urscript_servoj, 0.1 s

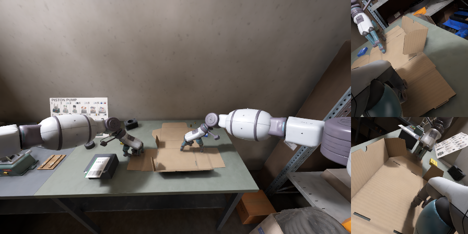R joints 108 40 -105 84 121 -45 -60, 753 -101 20, 0 2 -100, 7 100 2, 77, tips 25 -11 151, 22 120 155, 9 54 93. L joints 109 52 -108 88 122 -50 -70, 708 250 6, -1 5 -100, -3 100 5, 10, tips 24 -23 135, 30 -52 80, 8 -54 93. Torso joints 463. Base. Head 0 33. Camera 212 1 623, 84 0 -54, 0 -100 0
servoj([1.8828, 0.6995, -1.8295, 1.4697, 2.1070, -0.7869, -1.0436]) # right
rq_move(90) # right
set_thumb([0.025, -0.011, 0.151]) # right
set_index([0.022, 0.120, 0.155]) # right
set_middle([0.009, 0.054, 0.093]) # right
servoj([1.9100, 0.9136, -1.8907, 1.5382, 2.1289, -0.8813, -1.2178]) # left
rq_move(234) # left
set_thumb([0.024, -0.023, 0.135]) # left
set_index([0.030, -0.052, 0.080]) # left
set_middle([0.008, -0.054, 0.093]) # left
set_torso([0.463])
set_base([0.000, 0.000, 0.0000])
set_head([-0.0008, 0.5752])

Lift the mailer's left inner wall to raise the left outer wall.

servoj([1.8789, 0.6913, -1.8391, 1.4619, 2.0989, -0.7868, -1.0402]) # right
rq_move(93) # right
set_thumb([0.026, -0.009, 0.152]) # right
set_index([0.023, 0.119, 0.156]) # right
servoj([1.8666, 0.9467, -1.8134, 1.5238, 2.2623, -0.9020, -1.3293]) # left
rq_move(241) # left
set_thumb([0.024, -0.026, 0.133]) # left
set_index([0.030, -0.051, 0.079]) # left
set_middle([0.009, -0.055, 0.093]) # left
set_base([0.000, 0.000, -0.0002])
